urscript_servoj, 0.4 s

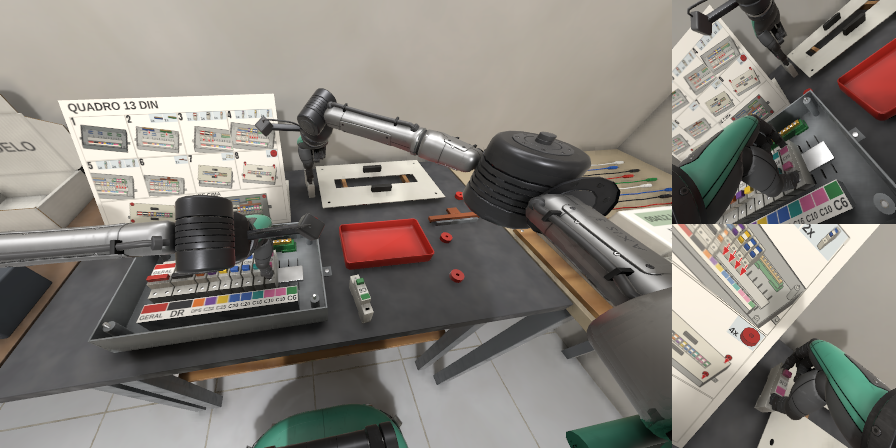R joints 94 16 -86 63 58 -64 49, 684 -26 76, 0 0 -100, 100 8 0, 23, tips 15 21 124, 15 73 125, 7 44 68, -10 40 60, -21 39 55. L joints 95 47 -94 136 47 -87 92, 412 68 66, 1 -2 -100, -100 -1 -1, 26, tips 15 -18 124, 15 -72 125, 6 -45 63, -10 -43 56, -22 -42 51. Torso joints 234. Base. Head -9 38. Camera 145 -13 426, 69 -12 -72, -15 -99 2
servoj([1.6333, 0.2744, -1.5053, 1.1074, 1.0163, -1.1246, 0.8619]) # right
rq_move(195) # right
set_thumb([0.015, 0.021, 0.124]) # right
set_index([0.015, 0.073, 0.125]) # right
set_middle([0.007, 0.044, 0.068]) # right
set_ring([-0.010, 0.040, 0.060]) # right
set_little([-0.021, 0.039, 0.055]) # right
servoj([1.6566, 0.8116, -1.6335, 2.3669, 0.8211, -1.5187, 1.6029]) # left
rq_move(187) # left
set_thumb([0.015, -0.018, 0.124]) # left
set_index([0.015, -0.072, 0.125]) # left
set_middle([0.006, -0.045, 0.063]) # left
set_ring([-0.010, -0.043, 0.056]) # left
set_little([-0.022, -0.042, 0.051]) # left
set_torso([0.234])
set_base([0.000, 0.000, 0.0000])
set_head([-0.1553, 0.6650])

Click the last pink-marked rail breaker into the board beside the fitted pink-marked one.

servoj([1.6722, 0.5265, -1.3894, 1.3744, 1.3634, -1.1036, 0.2510]) # right
rq_move(233) # right
set_thumb([0.016, 0.042, 0.119]) # right
set_index([0.018, 0.052, 0.120]) # right
set_middle([0.007, 0.044, 0.063]) # right
set_ring([-0.010, 0.041, 0.057]) # right
set_little([-0.021, 0.041, 0.051]) # right
servoj([1.6985, 0.8353, -1.5845, 2.3721, 0.9083, -1.5391, 1.5711]) # left
rq_move(170) # left
set_thumb([0.015, -0.012, 0.124]) # left
set_index([0.015, -0.079, 0.125]) # left
set_middle([0.006, -0.045, 0.065]) # left
set_ring([-0.010, -0.042, 0.058]) # left
set_little([-0.022, -0.041, 0.052]) # left
set_base([0.000, 0.000, -0.0002])
set_head([-0.1539, 0.6639])
